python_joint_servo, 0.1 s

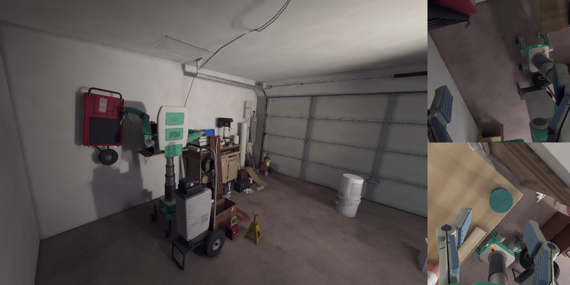R joints 113 75 75 100 88 95 -94, 472 -551 144, 7 -13 -99, -89 -47 0, 70. L joints 156 -9 -39 64 22 -102 -30, 480 399 481, 0 0 -100, 0 -100 0, 116. Torso joints 410. Base. Camera -1967 1043 711, 71 -68 -20, -69 -73 4
right.servo_j([1.970, 1.310, 1.314, 1.751, 1.544, 1.666, -1.634])
right.gripper.move(0.070)
left.servo_j([2.724, -0.156, -0.685, 1.111, 0.387, -1.772, -0.524])
left.gripper.move(0.116)
torso.move(0.410)
base.move(0.000, 0.000, 0.000)

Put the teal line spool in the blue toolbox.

right.servo_j([1.961, 1.332, 1.302, 1.759, 1.530, 1.649, -1.647])
left.servo_j([2.722, -0.154, -0.685, 1.110, 0.386, -1.771, -0.525])
